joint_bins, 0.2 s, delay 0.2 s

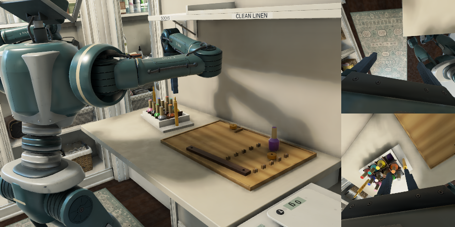R joints 90 44 -79 101 -88 99 107, 464 -185 162, 2 2 -100, -76 -65 -3, 34. L joints 146 74 -120 133 -63 98 -162, 290 282 231, 0 0 -100, -64 -77 0, 110. Torso joints 403. Base. Camera -594 -876 483, 78 53 -32, 54 -84 -8

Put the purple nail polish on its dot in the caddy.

126 151 130 131 128 131 108 79 128 128 128 128 128 128 128 255 128 128 128 128
